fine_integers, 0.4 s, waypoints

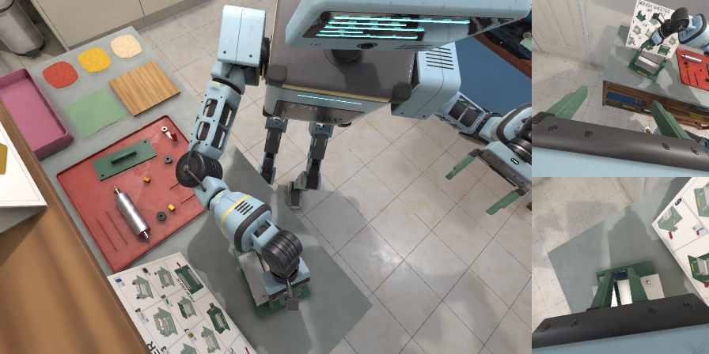R 645 -40 145, 42 24 -88, 48 -88 -1, 26. L 367 368 351, 58 -52 -62, -67 -75 1, 110. Base. Camera 664 -170 947, -41 4 -91, -10 99 9
64550,-3952,14457,-28305,-7250,-7233,2608,36675,36791,35147,24092,-9113,11552,11000,0,0,0

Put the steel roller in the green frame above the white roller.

58803,-17564,14849,-29894,-8632,-7446,2608,36660,36783,35163,24093,-9115,11554,11000,2,-1,0
